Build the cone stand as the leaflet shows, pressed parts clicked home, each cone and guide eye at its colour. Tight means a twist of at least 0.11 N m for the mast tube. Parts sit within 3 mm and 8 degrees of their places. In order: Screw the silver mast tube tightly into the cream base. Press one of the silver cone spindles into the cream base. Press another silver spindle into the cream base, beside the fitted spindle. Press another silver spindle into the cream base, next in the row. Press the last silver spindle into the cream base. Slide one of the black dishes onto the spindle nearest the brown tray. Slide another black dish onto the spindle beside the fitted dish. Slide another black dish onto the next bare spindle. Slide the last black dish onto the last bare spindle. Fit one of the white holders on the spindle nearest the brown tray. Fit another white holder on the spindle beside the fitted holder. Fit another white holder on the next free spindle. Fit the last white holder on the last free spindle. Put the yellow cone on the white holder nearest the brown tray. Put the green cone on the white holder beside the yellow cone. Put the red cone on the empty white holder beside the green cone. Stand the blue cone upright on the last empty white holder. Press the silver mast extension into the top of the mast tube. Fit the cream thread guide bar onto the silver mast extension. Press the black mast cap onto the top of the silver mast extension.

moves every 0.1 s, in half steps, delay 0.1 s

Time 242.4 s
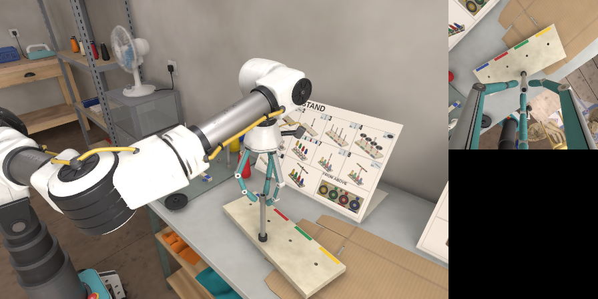C530 R520616391500600499474499404027t500480699i517510700m483509700e451562337

R496496500500364500500
R496496498500364500500
R498498499499364502500
R497498501499366502500e502496505
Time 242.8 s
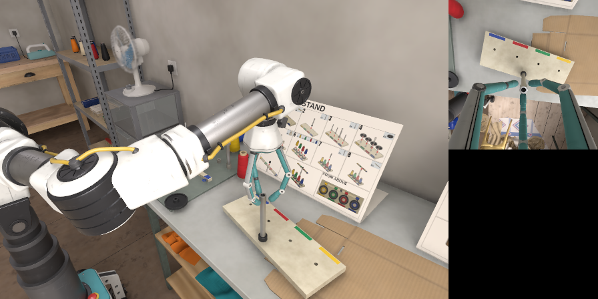C530 R520616391501600499543499410027t500480699i517510700m483509700e451562336

R497496501500366500500
R496496500500366500500
R496498500500366500500
R496498500499380502500
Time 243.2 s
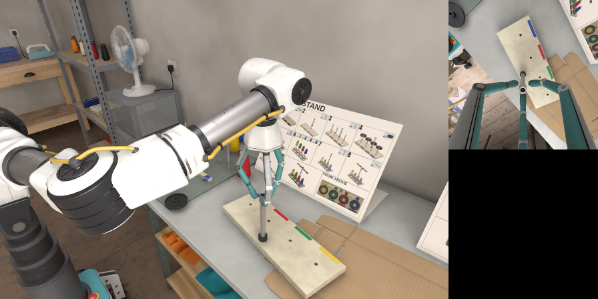C530 R520616391501600499597499477027t500480699i517510700m483509700e451562336

R497496501499400502500
R497496501500436500500
R497498501500468500500
hold
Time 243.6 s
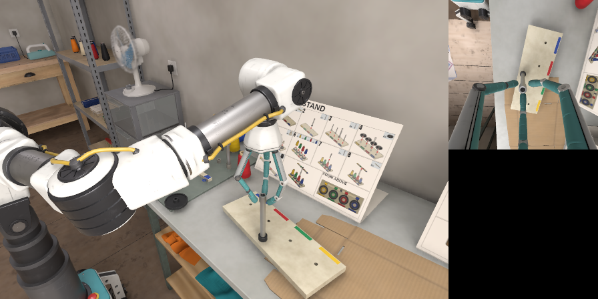C530 R520616391500600499595500530027t500480699i517510700m483509700e451563336

R496496500
hold
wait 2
Rt500503500i497498500m503499500
Rt500505500i495497500m505498500
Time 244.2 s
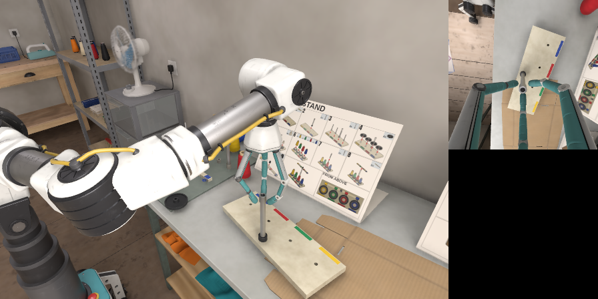C530 R520616391500600499595500533026t500480699i517510700m483509700e451563336

Rt500505500i495497500
Rt500505500i496497500m505497500
Rt500504499i495497498m505497498
Rt500507497i491494496m510494496
R497498501500504500500
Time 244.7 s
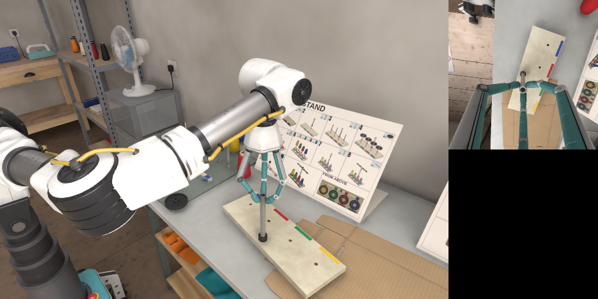C530 R520616391500600499595500532015t500486700i511507700m488507700e451563336

R497496501500528500500t500508497i491495496m510494496
R497496501500558500500
R497496501501592498500e499496502
R497496501501616498500m509493496
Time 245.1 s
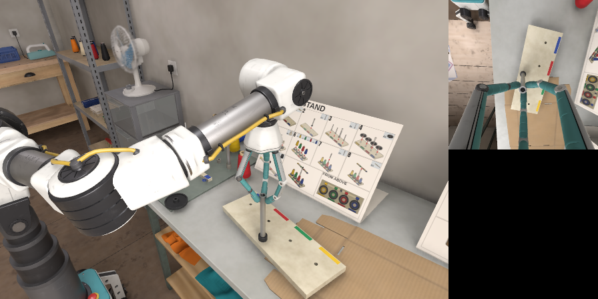C530 R520616391500600499598500519013t500487699i510506699m489507699e451563336

R495496502501628498500
R495496502501634498500
R496496503500634500500
R497496501500636500500i491495497m510492496
